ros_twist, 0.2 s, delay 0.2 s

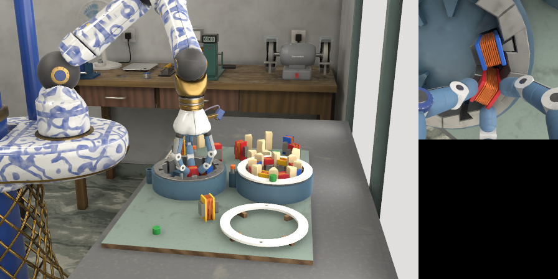R 417 -211 84, 0 2 -100, 18 -98 -1, 25, tips 0 -20 146, 18 11 147, -18 10 146. Base. Camera 421 -1359 528, 3 95 -31, 100 -4 -1

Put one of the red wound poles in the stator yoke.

twist: {linear: {x: 0.003, y: 0.001, z: -0.002}, angular: {x: 0.00, y: 0.00, z: 0.00}}
gripper: {position: 0.010}
thumb: {thumb_x: 0.000, thumb_y: 0.000, thumb_z: 0.000}
index: {index_x: 0.000, index_y: 0.000, index_z: 0.000}
middle: {middle_x: 0.000, middle_y: 0.000, middle_z: 0.000}
cmd_vel: {linear: {x: 0.000, y: 0.000}, angular: {z: 0.00}}
